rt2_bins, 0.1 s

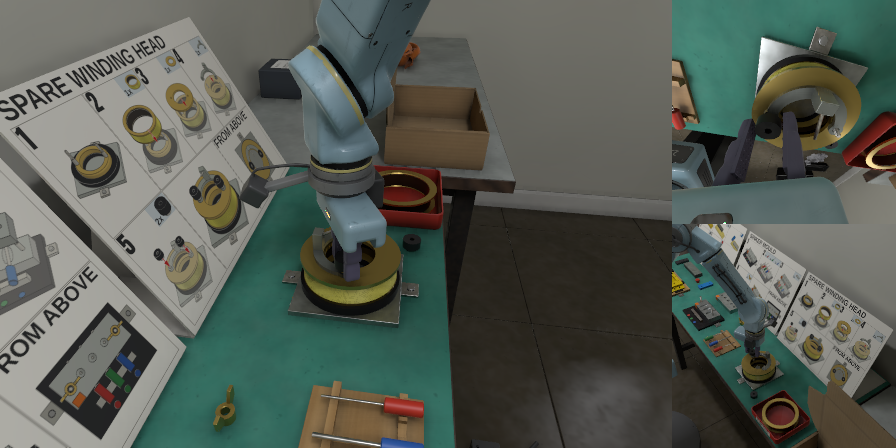R 431 -285 855, 0 1 -100, 44 -90 -1, 31. Camera 370 122 1171, 13 -82 -56, -99 -16 -1

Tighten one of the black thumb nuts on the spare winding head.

0 130 130 128 127 128 171 145
